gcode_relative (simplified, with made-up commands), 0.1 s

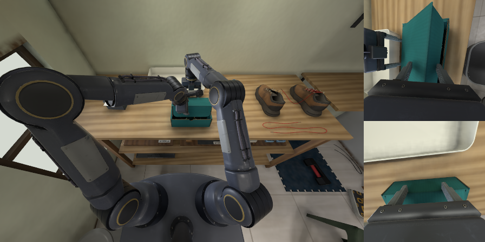R 629 -61 83, -7 0 -100, -1 -100 0, 90. L 481 -32 144, 40 -27 -88, -91 0 -42, 63. Base. Camera 46 -1 629, 58 -1 -82, -1 -100 0

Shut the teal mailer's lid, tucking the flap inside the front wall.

T2 G91 G1 X-1.0 Y0.0 Z-6.6 A0.2 B0.0 C0.0 S75.3
